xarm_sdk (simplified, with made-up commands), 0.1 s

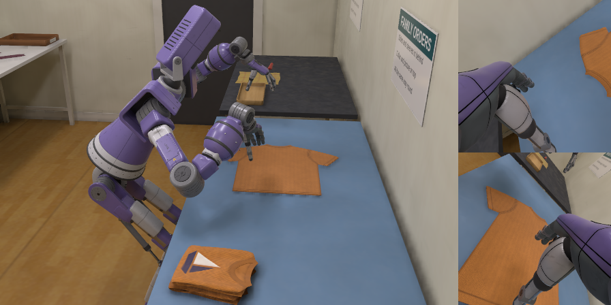R 440 -138 950, 20 6 -98, 11 99 8, 96, tips 15 -12 123, 21 106 124, 4 106 125, -13 107 122. L 437 403 1018, 0 0 -100, -100 0 0, 96, tips 15 12 123, 21 -106 124, 4 -106 125, -13 -107 122. Base. Camera 529 -1819 1720, -10 90 -42, 99 11 0
right.set_servo_cartesian([439.7, -137.5, 950.4, 175.2, 11.2, 172.8])
right.set_gripper_position(850)
right.move_thumb(15.0, -12.1, 123.0)
right.move_index(21.1, 105.7, 124.2)
right.move_middle(4.0, 106.4, 125.3)
right.move_ring(-12.5, 106.8, 121.6)
left.set_servo_cartesian([436.7, 403.0, 1017.7, -180.0, 0.0, -90.0])
left.set_gripper_position(850)
left.move_thumb(15.0, 12.0, 123.1)
left.move_index(21.1, -105.6, 124.2)
left.move_middle(3.9, -106.2, 125.3)
left.move_ring(-12.6, -106.9, 121.5)
base.move(0.0, 0.0, 0.0)

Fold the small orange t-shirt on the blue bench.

right.set_servo_cartesian([402.2, -145.0, 939.0, 178.3, 4.2, 176.7])
right.move_thumb(14.9, -12.0, 123.1)
right.move_index(21.1, 105.6, 124.3)
right.move_middle(3.9, 106.3, 125.3)
right.move_ring(-12.6, 106.7, 121.6)
